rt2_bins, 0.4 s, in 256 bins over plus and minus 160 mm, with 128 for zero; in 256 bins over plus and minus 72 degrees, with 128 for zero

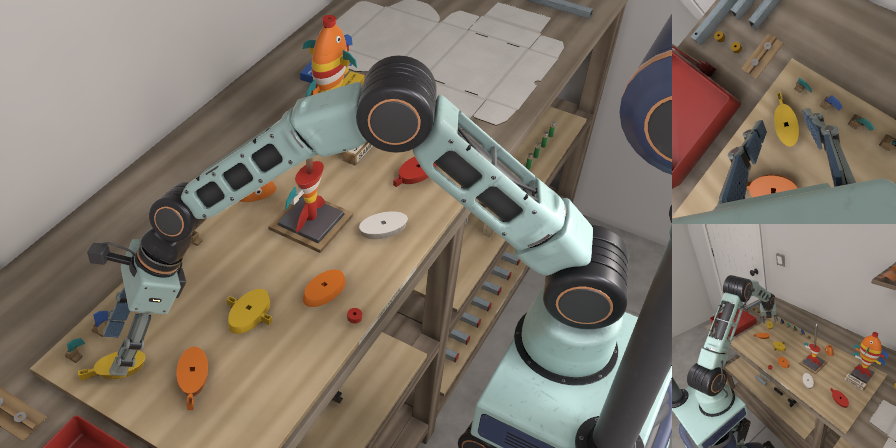R 632 315 72, 30 36 -88, 76 -65 0, 66. Base. Camera -76 821 1121, 37 -61 -70, -85 -52 0

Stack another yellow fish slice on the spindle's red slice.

0 128 128 122 128 128 128 132 128 128 128
